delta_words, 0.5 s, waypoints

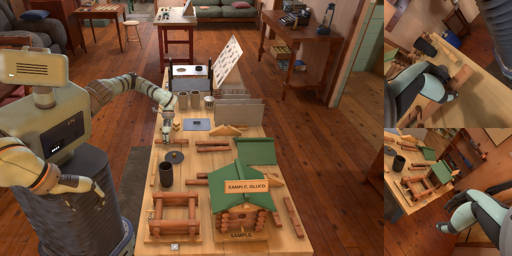R -250 505 398, 0 100 0, 96 0 27, 32, tips 13 17 104, 17 62 105, 3 62 105. L -129 801 1024, 0 100 1, -1 -1 100, 19, tips 13 -24 104, 18 -56 105, 3 -56 105. Base. Camera 836, 0 58 82, 100 0 0

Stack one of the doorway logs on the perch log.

R left 1 near 1 tipaway 0 close 1t500500500i500499500m500500500 L right 30 up 67 near 92 ccw 14 close 15t501484495i499511496m501507497 B500499500
